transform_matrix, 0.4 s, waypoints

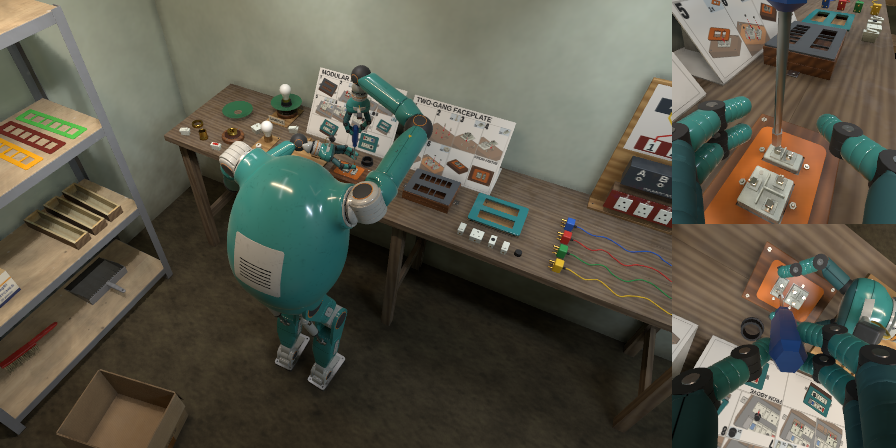R 483 29 1068, 1 6 -100, -57 82 5, 12, tips 0 -14 145, 12 17 146, -12 11 146. L 476 34 915, 38 -87 -33, -92 -39 -1, 50, tips 0 34 145, 12 -33 147, -12 -33 146. Base. Camera -874 -666 2171, 59 34 -73, 50 -87 0
right matrix: -0.822 -0.569 0.005 0.483 -0.568 0.821 0.059 0.029 -0.038 0.046 -0.998 1.068; gripper: 0.012; thumb: 0.000 -0.014 0.145; index: 0.012 0.017 0.146; middle: -0.012 0.011 0.146
left matrix: 0.122 -0.919 0.375 0.476 -0.306 -0.395 -0.866 0.034 0.944 -0.009 -0.329 0.915; gripper: 0.050; thumb: 0.000 0.034 0.145; index: 0.012 -0.033 0.147; middle: -0.012 -0.033 0.146
base: 0.000 0.000 0.000

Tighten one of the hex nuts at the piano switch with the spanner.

right matrix: -0.113 -0.993 -0.019 0.492 -0.992 0.112 0.050 0.032 -0.048 0.024 -0.999 1.066; gripper: 0.000; thumb: 0.000 0.002 0.137; index: 0.012 0.000 0.140; middle: -0.012 0.001 0.142
left matrix: 0.120 -0.919 0.375 0.486 -0.304 -0.394 -0.867 0.033 0.945 -0.010 -0.327 0.914
base: 0.000 -0.001 0.000
